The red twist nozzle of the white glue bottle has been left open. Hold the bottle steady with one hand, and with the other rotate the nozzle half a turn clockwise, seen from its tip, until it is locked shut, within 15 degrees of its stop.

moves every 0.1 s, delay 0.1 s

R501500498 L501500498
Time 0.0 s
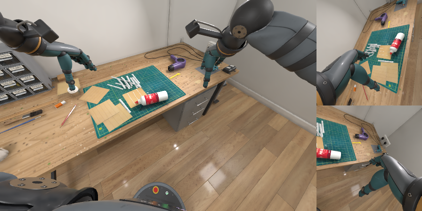C550 R546563341500600500521500598096t515488623i521606624m504606625r487607622l472604602e589534273 L433559333500600500479500402096t515512623i521394624m504394625r487393622l472396602e392534257

R501502498 L500502498
R501507499e499508501 L500507498e501506500
R501515499e499517501 L501514498e501513500
R501521499e499522501 L501521498e500519500
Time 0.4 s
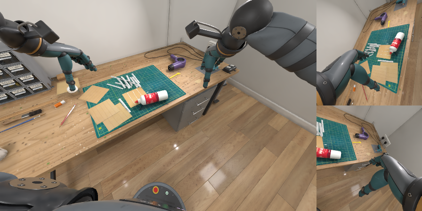C550 R546563341500600500521500598096t515488623i521606624m504606625r487607622l472604602e590533273 L433559333500600500479500402096t515512623i521394624m504394625r487393622l472396602e392534258

R501525499e500523501 L500526498e499524501
R501523498e500522501 L500523498e500522501
R500521498e499521501 L500520498e500519501
R500517498e499519501 L501517498e501516500
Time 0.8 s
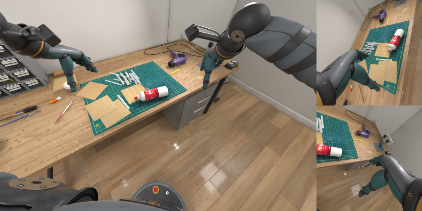C550 R546565341500600500521500598096t515488623i521606624m504606625r487607622l472604602e590534273 L433561333500600500479500402096t515512623i521394624m504394625r487393622l472396602e392535258

R501518499e499519501 L501518498e501516500
R501519499e499520501 L500519498e501517500
R501520499e499521501 L500520498e500519500
R501519499e499520501 L501519498e500518500
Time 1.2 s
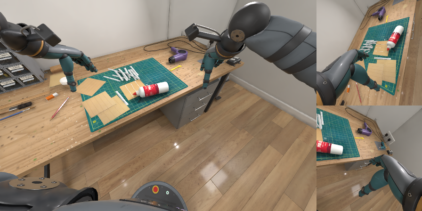C550 R546564341500600500521500598096t515488623i521606624m504606625r487607622l472604602e590533273 L433561333500600500479500402096t515512623i521394624m504394625r487393622l472396602e392535258

R501516498e499518501 L501515498e501513500
R501509498e498513501 L500509498e502506499
L500502498
R500499499
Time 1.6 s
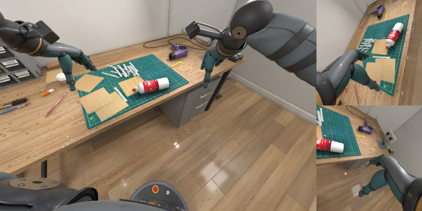C550 R546563341500600500521500598096t515488623i521606624m504606625r487607622l472604602e590534273 L433559333500600500479500402096t515512623i521394624m504394625r487393622l472396602e392534257

hold
hold
hold
R489503505501498499500t500505501i500495501m500495500r500495500l500497502 L501502501500497496500t500495501i500505501m500506500r500506500l500504502
R476506512503496499500 L502503503500493492500t500489501i500511501m500511500r500511500l500508504
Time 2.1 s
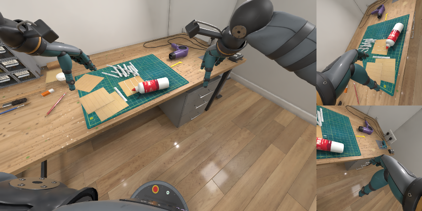C550 R546563341500600500521500598096t515488623i521606624m504606625r487607622l472604602e589534274 L433559333500600500479500402096t515512623i521394624m504394625r487393622l472396602e392534257

R465508517504493498500t500504501m500495500r500496500l500497502 L502504504500491490500t500488501i500512501m500512500r500512500l500507504
R461509519505492497500m500498500 L502504504500490488500t500488500i500511500m500512500r500512500l500505502
R460510520507490496500 L502504503500489487500t500488500i500511500m500512500r500512500l501506503
R460511520507489496500 L502504502499488487500t500488500i500511500m500512500r500512500l501508503
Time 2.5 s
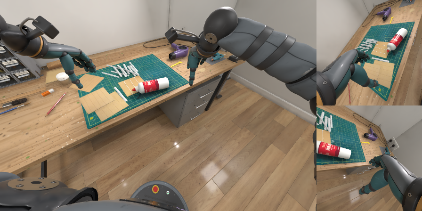C550 R532566349503600505511495599093t515493624i521601625m504601625r488601622l472601604e580534281 L435561336515599501492502400075t515498625i521409626m504408625r488407622l472404607e392540259

R460512519507489497500 L503504502499488487500t500488500i500511500m500512500r500512500l500512502
R460513519508489497500 L502504502500489488500t500496500i500501500m500501500r500505500l500510501
R460513520508488496500 L502505502500489488500t501483498i500508499m500504499r500505500l500509500
R461513520508488496500 L502505502499489487500t500499500i500504500m500504500l500501500
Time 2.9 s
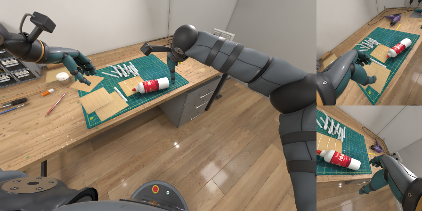C550 R514572359507598516494484599092t515493624i521601625m504601625r488601622l472601604e567537287 L436562338534594505510501401049t515485624i521421626m504421625r488422622l472417609e393556263

R461515519508489497500 L501504502499489487500t500497500i500504500m500503500r500502500l500503500
R462517519507490497500 L502503501500489488500t499504500m500502500
R465518517507491497500 L502504501500490489500t500502500m500501500
R470520515506492497500 L502504502500491489500
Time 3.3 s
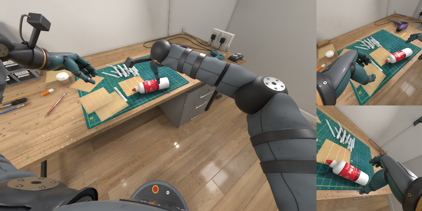C550 R496579368510596528476475594092t515493624i521601625m504601625r488601622l472601604e551542290 L437564339551585511527496404041t515480624i521425625m504424625r488424622l472422609e395566265

R479521511505494498500 L502503501500492490500
R486520506503495499500 L502502501499493493500
R494512502502497500500 L502500500500496496500
hold
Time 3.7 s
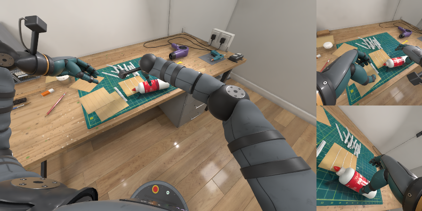C550 R485588374510593535465471589092t515493624i521601625m504601625r488601622l472601604e540548290 L438566341561577518538491408042t515482624i521425625m504425625r488424622l472422609e398573264

R502500499 L501499498500500500500
hold
hold
hold
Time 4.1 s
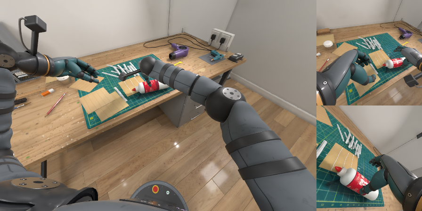C550 R485589375509593536465470589092t515493624i521601625m504601625r488601622l472601604e539548290 L439565341562576519539490409042t515482624i521425625m504425625r488424622l472422609e398573264

hold
R502499497 L501499498
R502498496 L502499497
hold
hold
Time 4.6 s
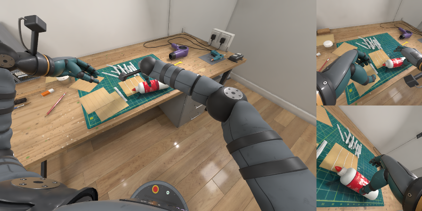C550 R485589374509593536465470589092t515493624i521601625m504601625r488601622l472601604e540548290 L439565340562576519539491409042t515482624i521425625m504425625r488424622l472422609e398573264

hold
R501510498t500505500i500495500m500495500r500495500l500497502 L501500500500499498500
R500520498 L501501501500497496500
R500525499t500504500i500495500m500495500r500495500l501496502 L501502501500495495500
R500526499t500504500i500495500m500495500r500495500l500495502 L502502500500495495500
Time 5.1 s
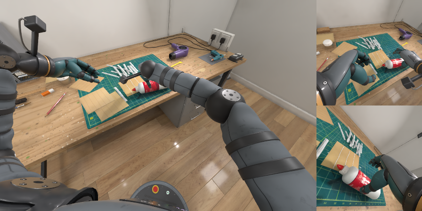C550 R485593374509593535465470589084t515498625i521596625m504597625r488597622l472597606e540550290 L439566341564574520541489409042t515482624i521425625m504425625r488424622l472422609e398574265

R500524498t500504500i500495500m500495500r500495500 L502502500500495494500
R501519498t500504500i500495500m500495500r500495500l500496501 L502502501500494493500
R501515498t500504500i500495500m500495500r500495500l500495501 L502502501500493493500
R501512498t500504500i500495500m500495500r500495500l500492501 L502502501500494493500
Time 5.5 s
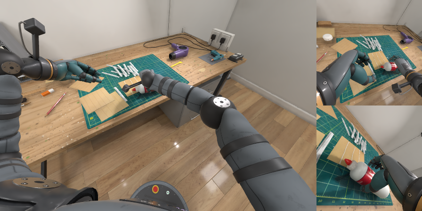C550 R485604374509593536465470589073t515502625i521590625m504591625r488591622l472591608e538556290 L440567342569568526547485413042t515482624i521425625m504425625r488424622l472422609e400578264

Rt500504500i500495500m500495500r500495500l500493501 L502503500500494493500
R501501498t500504500i500495500m500495500r500495500l500494500 L502502500500494493500
Rt500504500i501500500m500499500r500495500l500495500 L502502500500494494500
Rt500504500i500501500m500501500r500495500l500496500 L501502501499495494500
